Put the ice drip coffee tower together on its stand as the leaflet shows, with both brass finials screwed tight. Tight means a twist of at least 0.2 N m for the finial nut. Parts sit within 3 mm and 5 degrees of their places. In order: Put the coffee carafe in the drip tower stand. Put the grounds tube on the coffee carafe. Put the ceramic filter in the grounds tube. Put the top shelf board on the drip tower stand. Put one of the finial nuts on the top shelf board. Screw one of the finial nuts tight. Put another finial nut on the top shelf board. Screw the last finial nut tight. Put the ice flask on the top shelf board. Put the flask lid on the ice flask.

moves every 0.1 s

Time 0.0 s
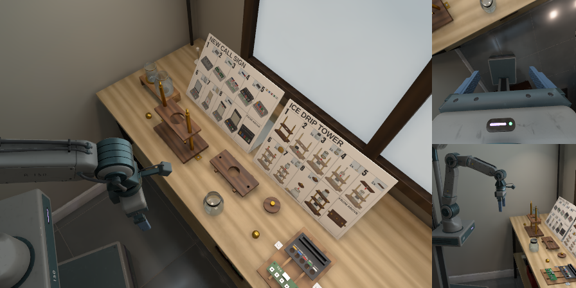C558 R452685323499600500536500407110e371599302

hold
R501504502500497501500
R504511505499492502500
R506517507497484505500
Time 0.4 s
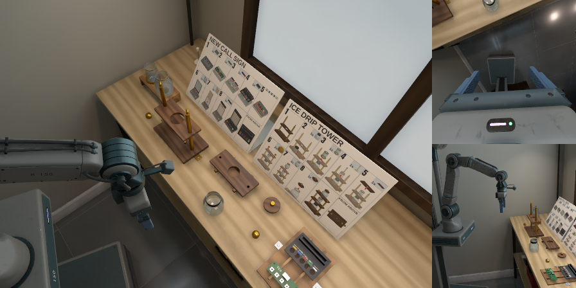C558 R453688324497600499543500410110e373599303

R506519507495475507500
R505518507493469508500
R505517506492466508500
R506517506491465507500
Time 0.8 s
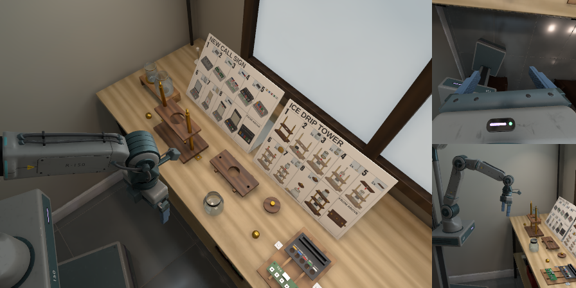C558 R455695327488598485579500439110e384603306

R507517505490465506500
R508516505489465505500
R508516505488465504500
R509517505487464502500
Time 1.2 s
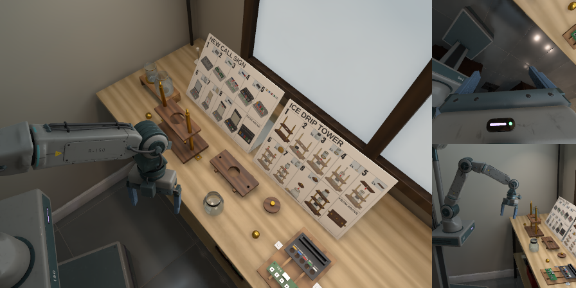C558 R458702328494593465599501486110e392607311

R510517506488464500500
R511517507488465498500
R512518507488465496500
R513519510489465495500
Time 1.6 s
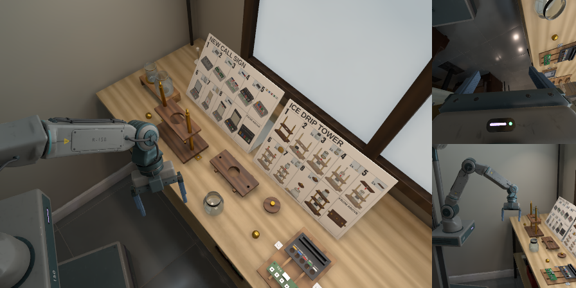C558 R463710331519586452593500538110e393609316

R513519511490465494500
R514520512490465492500
R514520512491466491500
R514520513493469492500
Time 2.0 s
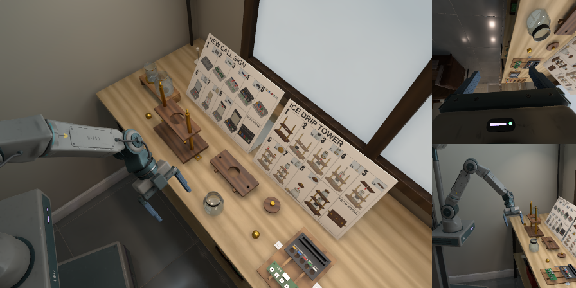C558 R469718336551575459563500578110e393610321

R512520513495472492500
R511519513497476492500
R510518513498478493500e509507505
R510518512498480494500
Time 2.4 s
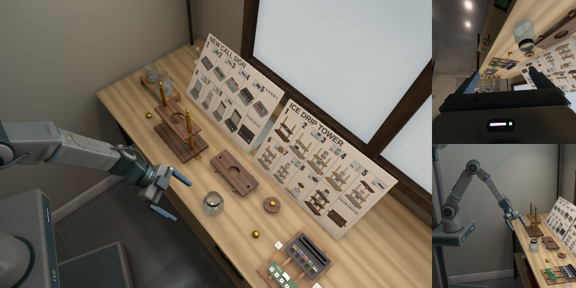C558 R474726342570568476532500595110e395613324

R510519511498482494500
R510521514499482493500
R511524516499482493500
R512526517500483494500
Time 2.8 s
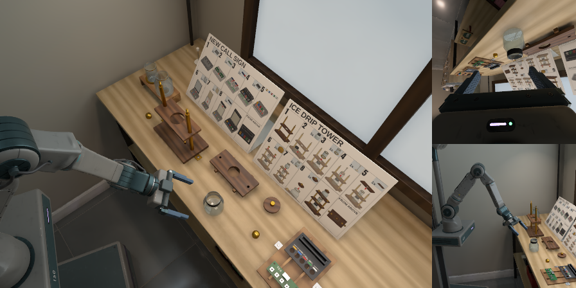C558 R478736348579561494507501600110e403619326

R512527517500486495500
R510524514501490497500
R508517510501494498500
R504509505
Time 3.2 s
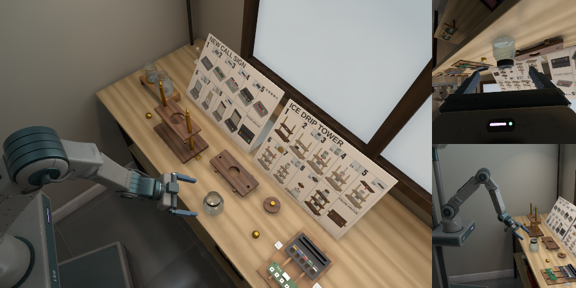C558 R482745353582558505494500600110e413628327

hold
R500500501
hold
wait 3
R507506500
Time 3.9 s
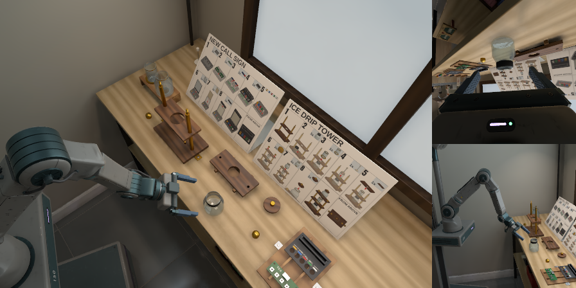C558 R482745353582557505494500600110e414629327

R514513501499500500500
R519519502
R520520503
R518519501
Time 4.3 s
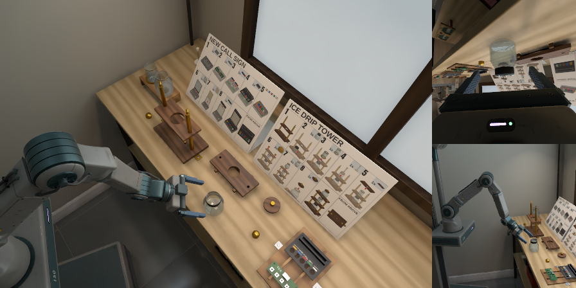C558 R489752354582558505494500600110e419636329

R515518500
R513517500
R512517501
R513517501
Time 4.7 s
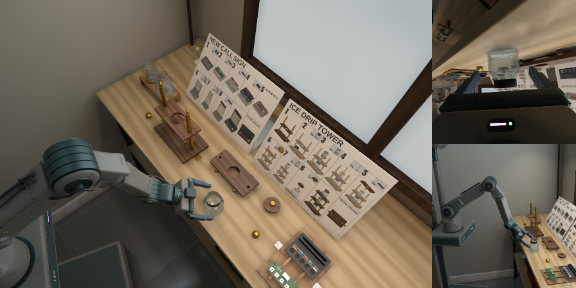C558 R495760354582558505494500600110e424644330

R512517500
R510515500
R508511500
R505505501
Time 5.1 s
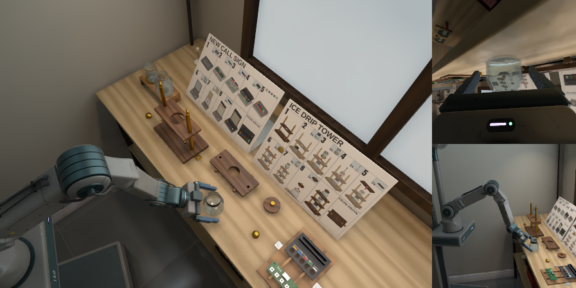C558 R500766355582558505494500600110e428650330

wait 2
R499500500500500500460
R500500500500500500460
R500500500500500500460
hold
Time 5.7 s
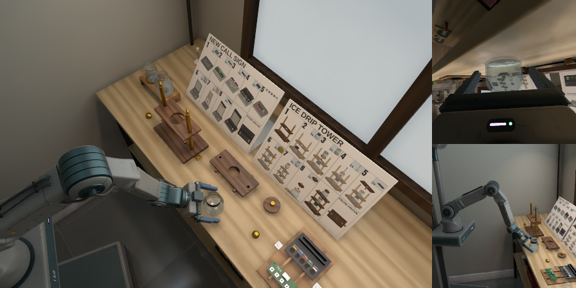C558 R500767355582558505494500600110e428651330

hold
hold
R500499500500500500470
hold
R500498500
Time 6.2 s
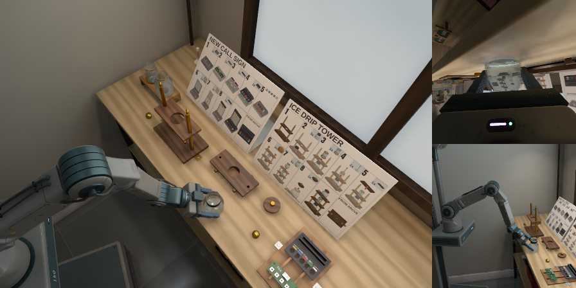C558 R500767355582558505494501600074e428651330

R500491500500500499493
R498482501500500499504
R491477507500499500500
R483475516500497500500
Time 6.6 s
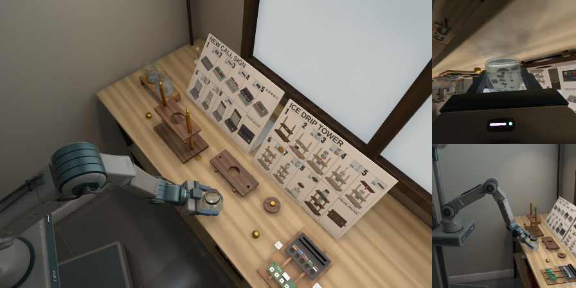C558 R499760356582557505493501600074e425645330

R473478527500493500500
R466481535500490500500
R462486538500489500500
R460491540500489500500
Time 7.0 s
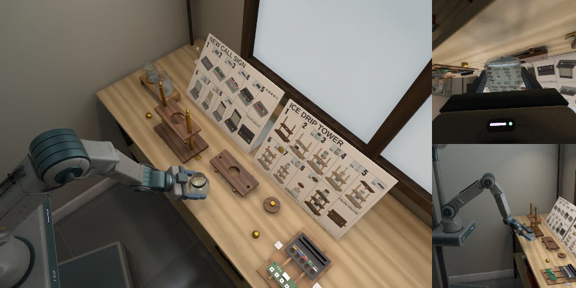C558 R486752369581557516481500598074e418637334

R460496541500488500500
R461499543500487500500
R462502543500487500500
R462505543500488500500
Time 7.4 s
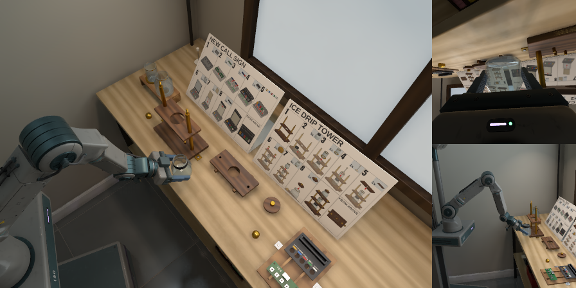C558 R469752387576557530463501593074e413636340

R462507543500488500500
R463508543500487500500
R468508541500488500500
R473508537501490500500
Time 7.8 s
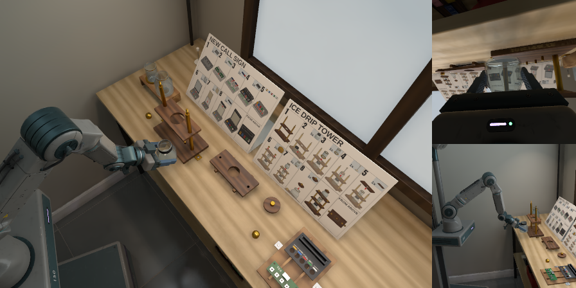C558 R454755405570557543448501585074e410639348

R479508533501491501500
R484507528500492500500
R489506520500494500500
R493504514500496500500
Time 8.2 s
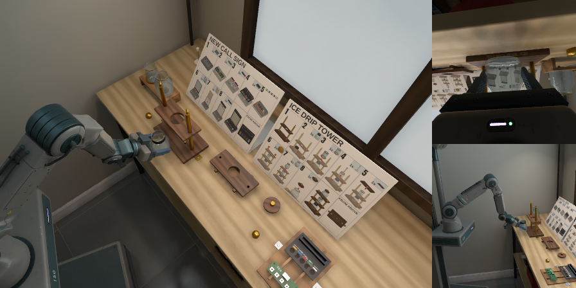C558 R447759417565557550438501579074e409643354

R497502507
hold
hold
R500499499
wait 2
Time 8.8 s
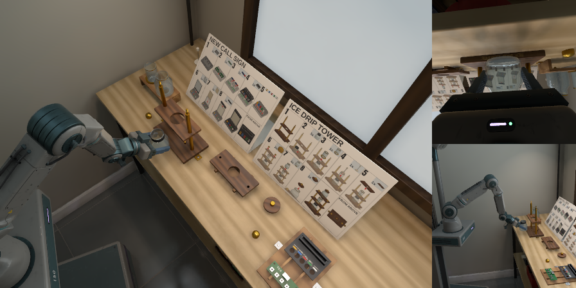C558 R447759419564557551437500578074e409644354

hold
R507501505
R515502510
R520502513
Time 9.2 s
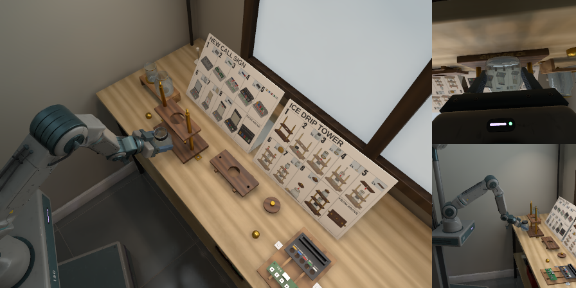C558 R451760422564558551437500578074e409645355

R521501514
R517501513
R513501511
R512500509
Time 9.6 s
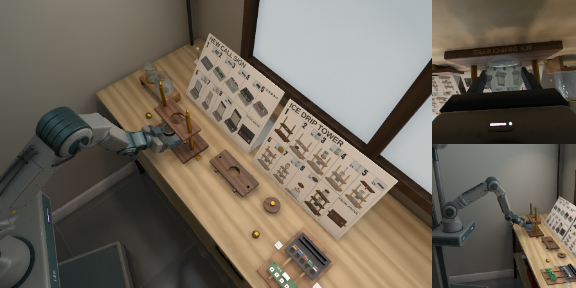C558 R458761427564558551437500578074e411649356

R512499509
R512499509
R511500509
R511500508
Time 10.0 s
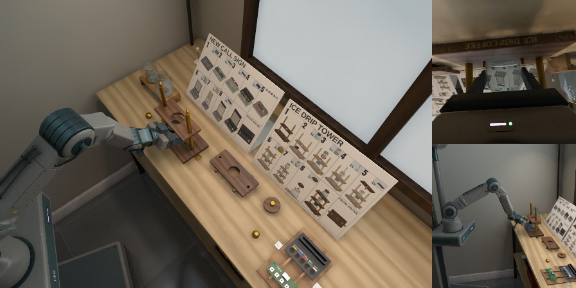C558 R463761431564558551437500578074e411651357

R510500507
R507501505
R503503502
R500503501
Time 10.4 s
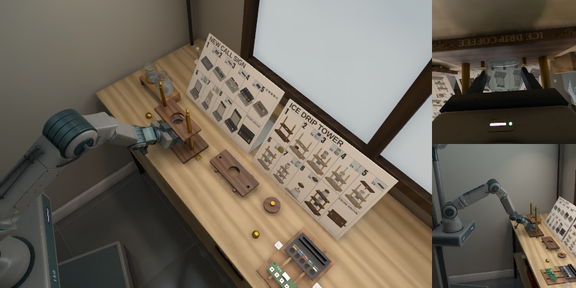C558 R465762433564558551437500578074e412653358

hold
hold
R500499499
R500499499500500500518
hold
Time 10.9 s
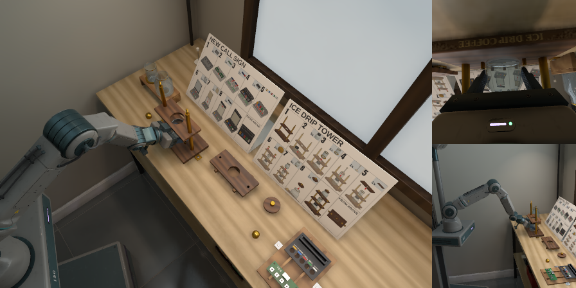C558 R465762433564557551437500578083e412654358

hold
hold
R499500499
R492498494
R484496487
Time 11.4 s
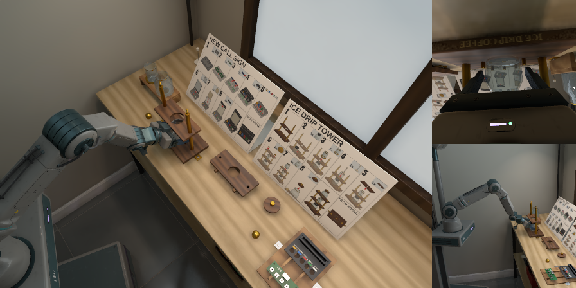C558 R464762432564557551437500578092e412653357

R478494481
R475493478
R473492476500501500500
R472491474500503501500
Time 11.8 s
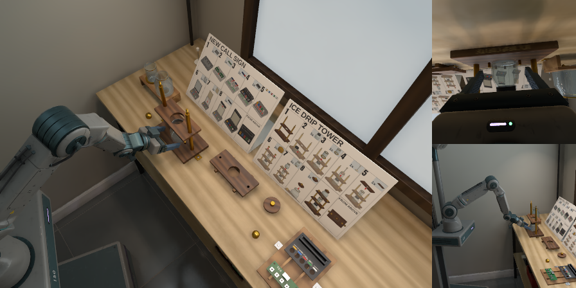C558 R454758423564557551437500578092e410646354

R477489466498510504500
R482487460496518506488
R487486459495523508500
R490488461496525509500
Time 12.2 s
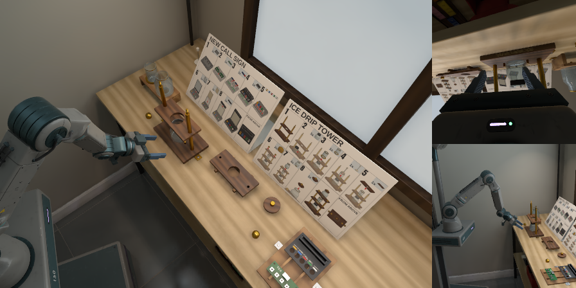C558 R445753407569564534456500590080e402635352

R493489464497526509500
R493489465497526510500
R493489466498526510500
R493489465499527510500
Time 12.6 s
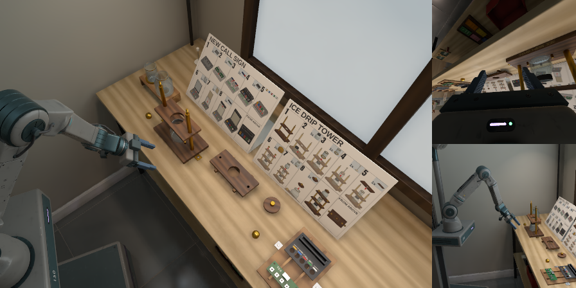C558 R442748392567574506491500600080e395626349

R492489465500527511500
R492488466501527511500e502486479
R491488466502527511500
R492488465503527510500
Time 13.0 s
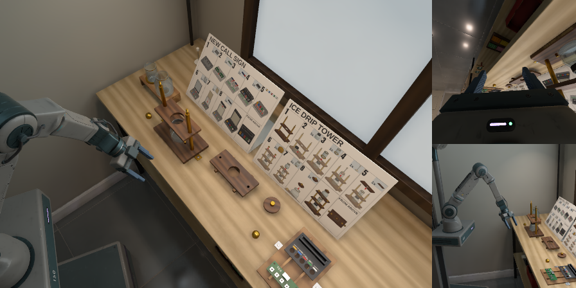C558 R438743378553583484530500595080e395620341

R491487465504527510500
R490486465505527509500
R490486464506526509500
R490486464506526508500
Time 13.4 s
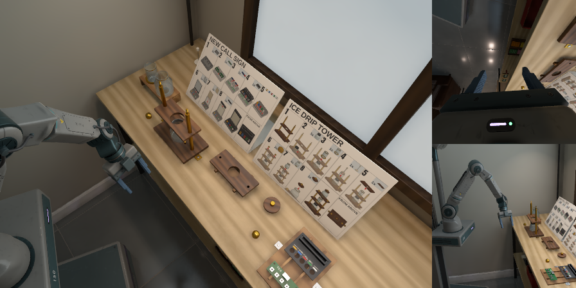C558 R434738363534590473564500577080e394614330

R490485463507527508500
R489484461508527507500
R489482459509526506500
R489482458508526505500
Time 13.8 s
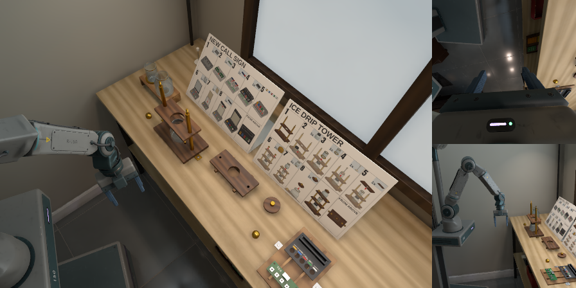C558 R429731346514596474588500548080e388606316

R489481456509526504500
R488480453509526503500
R488478451509525502500
R488478450508523502500
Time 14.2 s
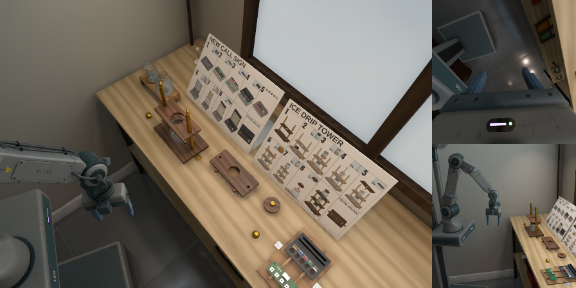C558 R424722327502599485599500511080e373599304

R489478450507521501500
R489478450506518500500
R489478450505516500500
R490478450505514500500
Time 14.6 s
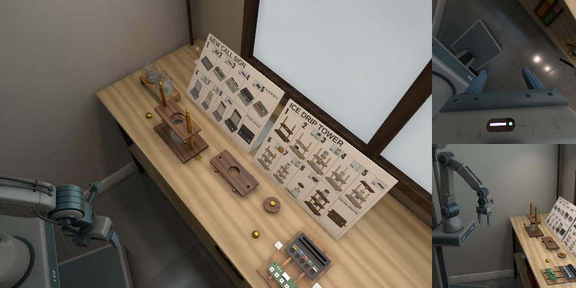C558 R419713306499600495599500484080e354596300

R490478450504511500500
R490479452502509499500
R491482459501507499500
R493486467501504500500
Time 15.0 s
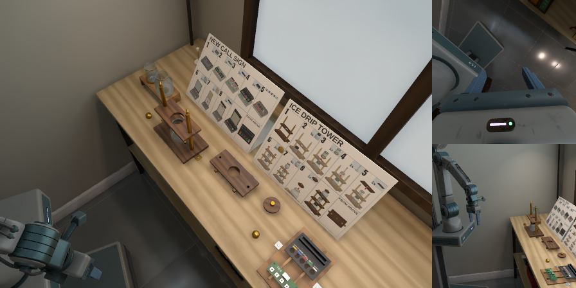C558 R414704287500600500595500470080e343596300

R496490476500502501500
R497494484
R498497492
hold
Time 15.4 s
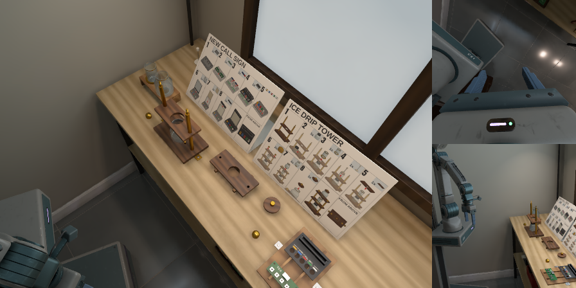C558 R413701280499600501595501468080e341596300

hold
R501500500
hold
hold
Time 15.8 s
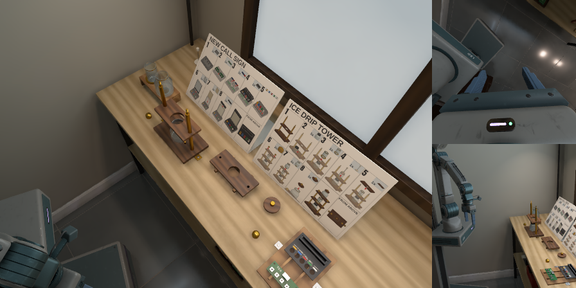C558 R413701280499600500595501468080e341596300

B501500501
B503500506
B507500513
B511500521
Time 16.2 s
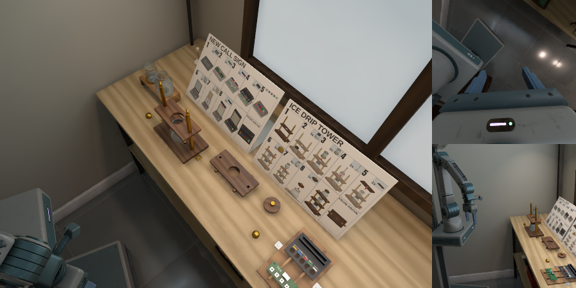C558 R415701282499600500595501470080e342596301

B514500527
B517501534
B521501540
R500500501 B525501546
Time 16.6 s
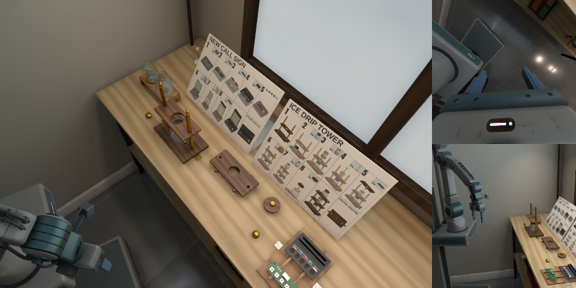C558 R423701294499600500598501480080e348596304

B528501550
B530502557
B533502562
B535502566
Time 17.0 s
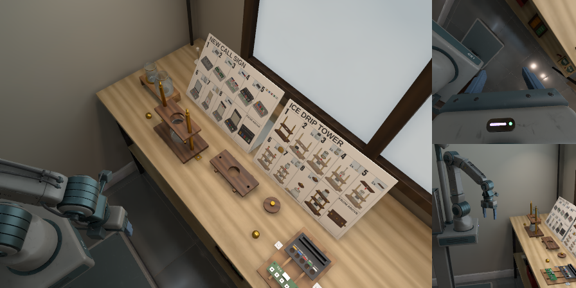C558 R433701315499600500600501497080e357596312

B538502569
B540503575
B542503579
R500500501 B543504581
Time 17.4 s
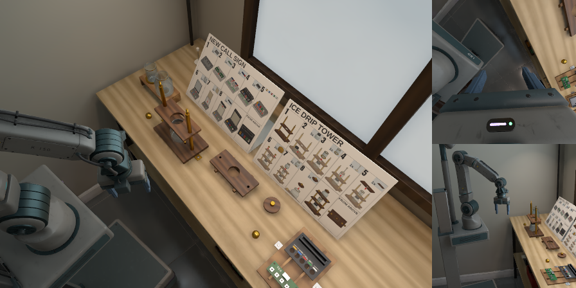C558 R441701344499600500598501519080e367596324

B544504582
B545504584
B546504584
B547504586
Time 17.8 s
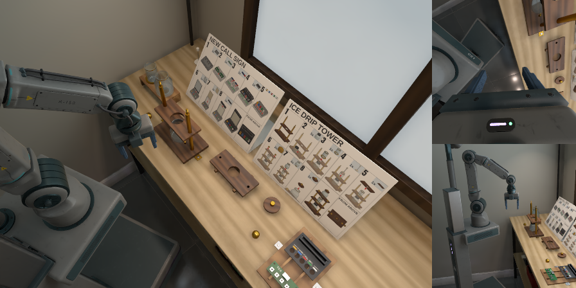C558 R441701378499600500590501543080e375596340

B547504586
B547504586
B546504586
B546504585
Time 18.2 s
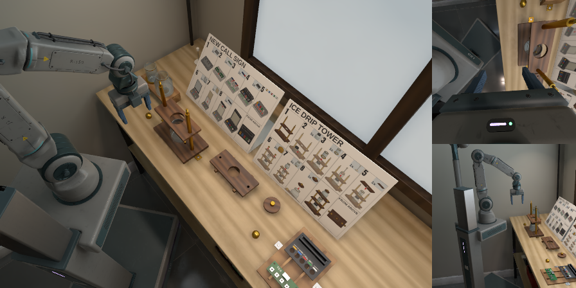C558 R433701412499600499576501565080e379596358

B545504582
B543504579
B541504576
B540503573
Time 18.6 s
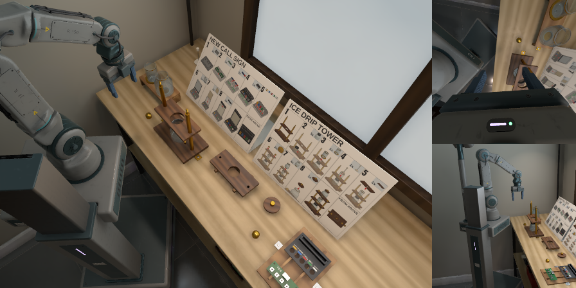C558 R419701440500600499559501581080e378596376

B538503568
B535503565
B533503561
B530502555
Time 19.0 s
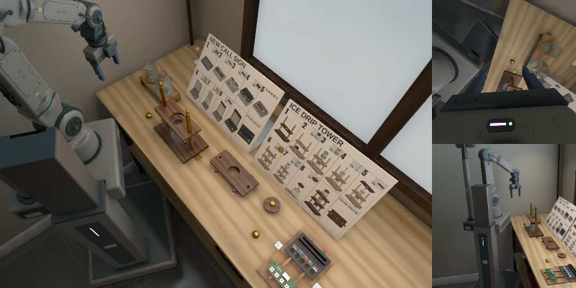C558 R402701461500600499542501591080e375596390

B527502549
B524502544
B521502538
B518502531
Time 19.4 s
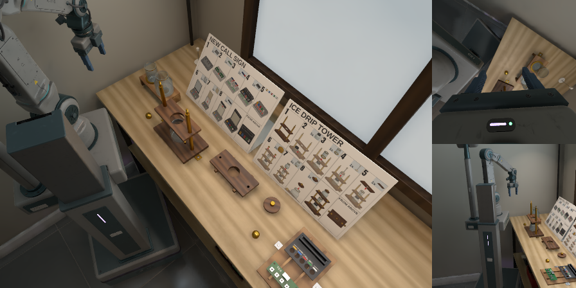C558 R389701472500600499530501595080e370596399

R501500500 B514501524
B510501518
B507501512
B503501508
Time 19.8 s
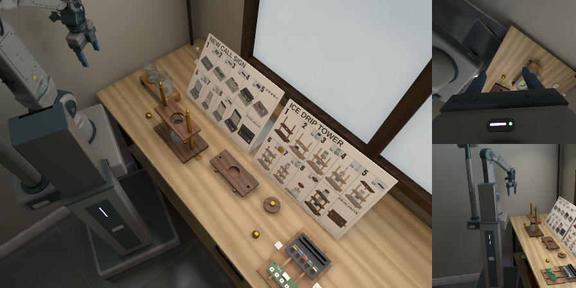C558 R384701476500600499526501597080e368596403

hold
R501499499
hold
hold
